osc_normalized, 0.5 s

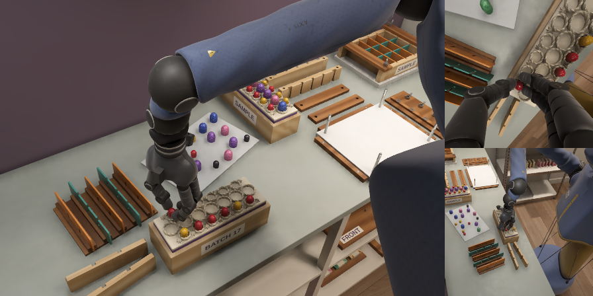R 567 203 120, 0 0 -100, -63 -78 0, 6, tips 0 -16 177, 15 10 177, -15 16 179. Camera -24 235 866, 70 -16 -69, -18 -98 4

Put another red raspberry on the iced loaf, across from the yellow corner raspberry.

[0.000, 0.000, 0.000, 0.000, 0.000, 0.000, 0.82, 0.000, -0.048, 0.008, 0.000, 0.025, 0.000, 0.000, 0.049, 0.007]
